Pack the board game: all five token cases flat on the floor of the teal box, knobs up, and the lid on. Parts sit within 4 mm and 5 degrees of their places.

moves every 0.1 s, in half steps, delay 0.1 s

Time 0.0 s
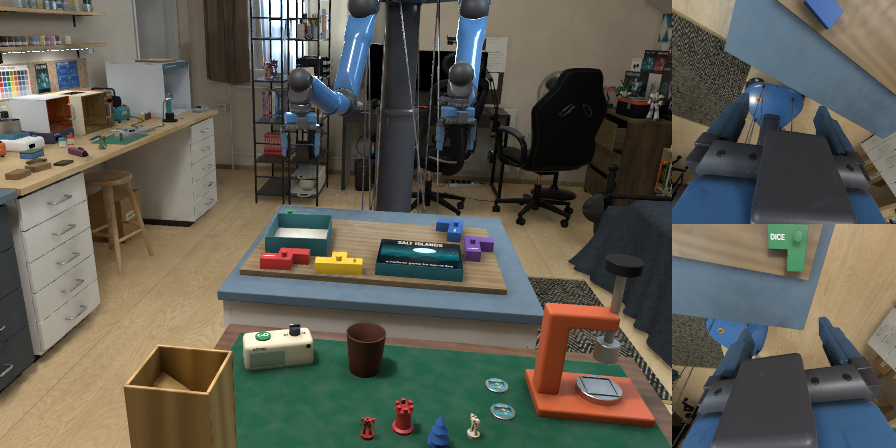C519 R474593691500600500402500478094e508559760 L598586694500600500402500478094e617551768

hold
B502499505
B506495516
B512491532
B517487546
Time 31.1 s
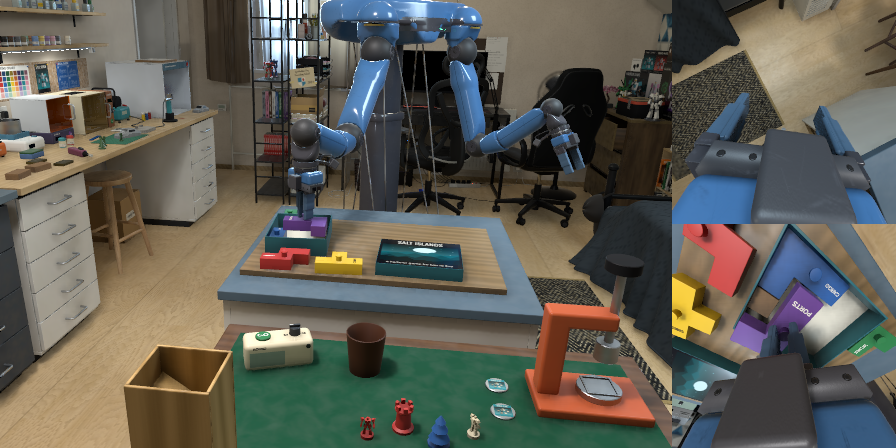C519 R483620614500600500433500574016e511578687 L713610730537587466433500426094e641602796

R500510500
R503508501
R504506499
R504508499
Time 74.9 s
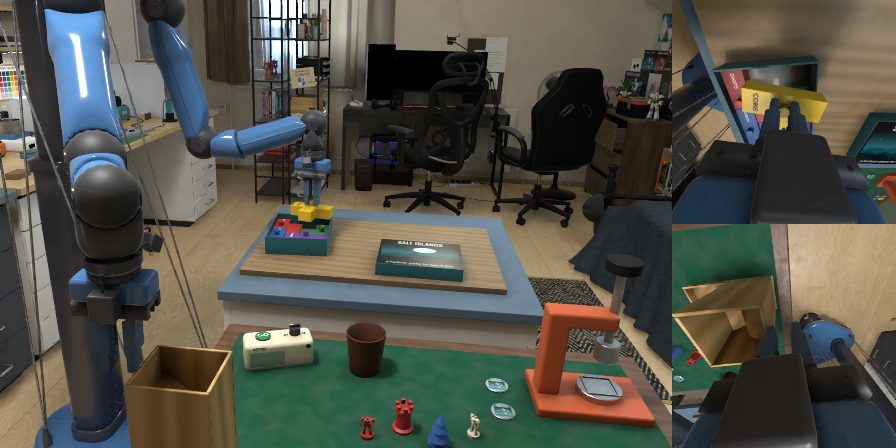C519 R436604407497600502400497503022e404551478 L486618639499600499596500474016e408574642

L497506517503476501500
L500502507501488502500
L501502502
L502504499500498500500
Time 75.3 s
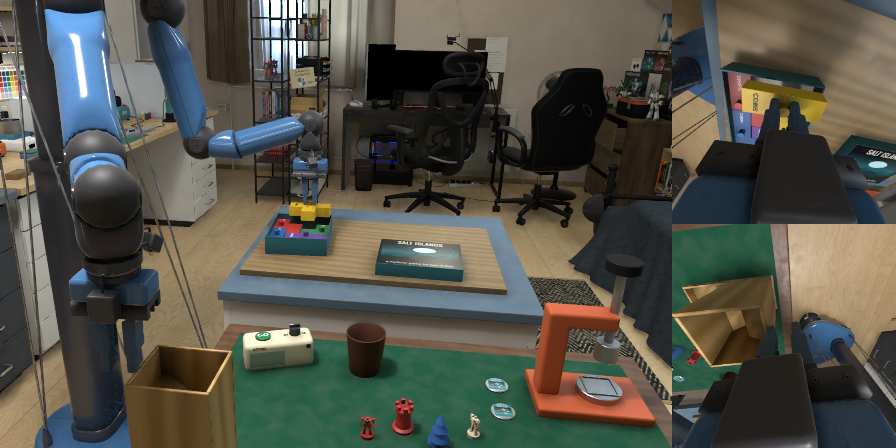C519 R436604407497600502400497503022e404551478 L485619643499600499600501494016e407575643

hold
L502502496
hold
hold
hold
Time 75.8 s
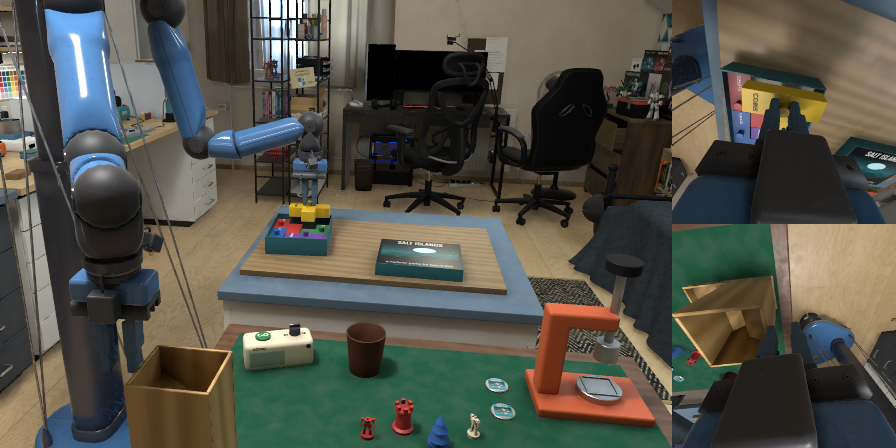C519 R436604407497600502400497503022e404551478 L484620643500600499600500495016e406575643

L503502498
L503504498
L503506498
L502510496
L502510496
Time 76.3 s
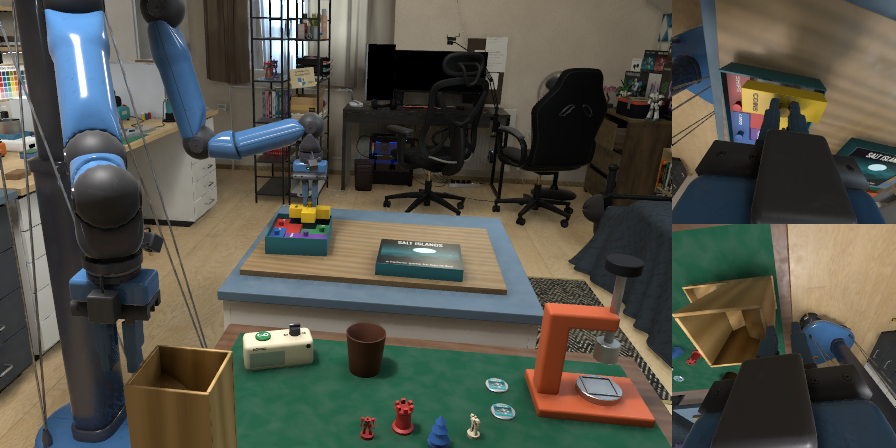C519 R436604407497600502400497503022e404551478 L485621643500600499600500495016e406575643

L504510499
L503510501
L504508499
L504510499
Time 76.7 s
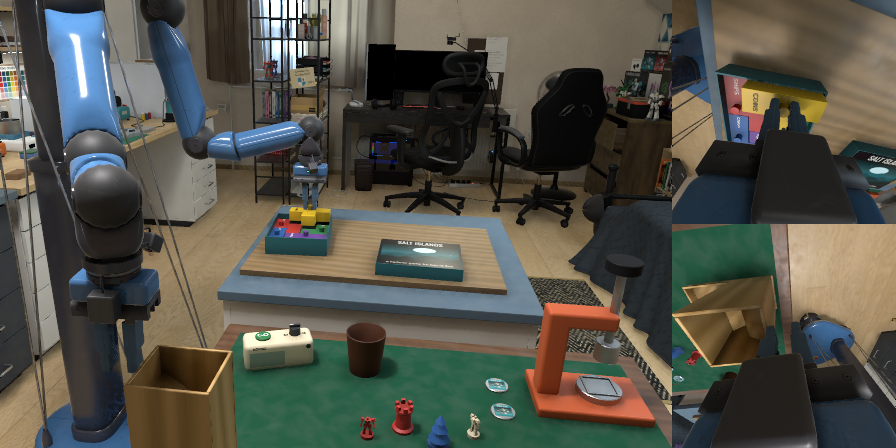C519 R436604407497600502400497503022e404551478 L485623643500600499600500495016e406575643

L504510499
L502510499
L502512499
L503512498
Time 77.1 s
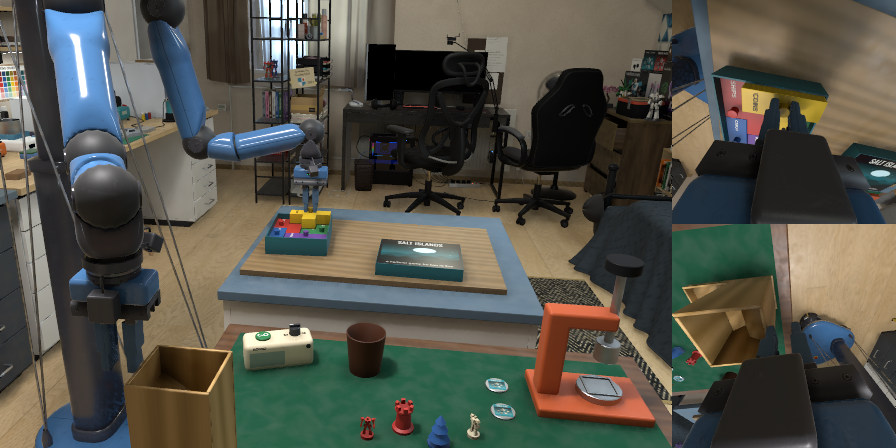C519 R436604407497600502400497503022e404551478 L485626644500600499600500495016e406575643

L503512498
L502510496
L501512497
L502512499
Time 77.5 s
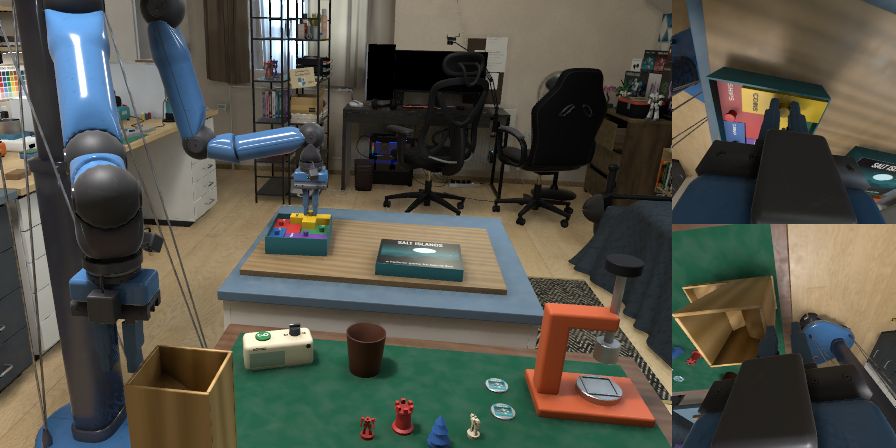C519 R436604407497600502400497503022e404551478 L485628644500600499600500495016e406575643

L502512499
L503510498
L502510496
L503512498
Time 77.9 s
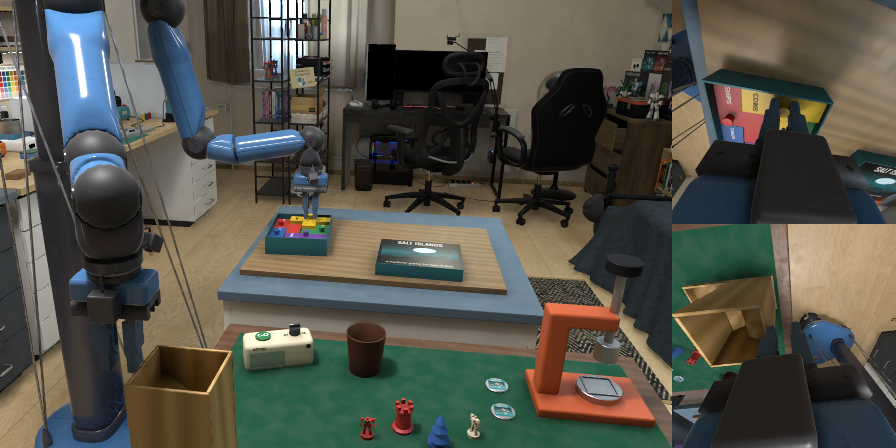C519 R436604407497600502400497503022e404551478 L485631644500600499600500495016e406575643

L502512499
L502508499
L501506497
hold
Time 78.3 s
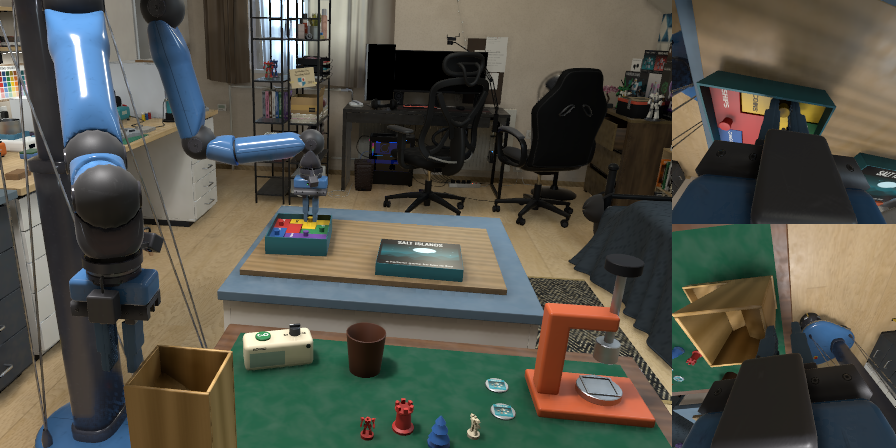C519 R436604407497600502400497503022e404551478 L485632644500600499600500495016e406575643

hold
hold
L503504498500500500510
L503504498500500500508
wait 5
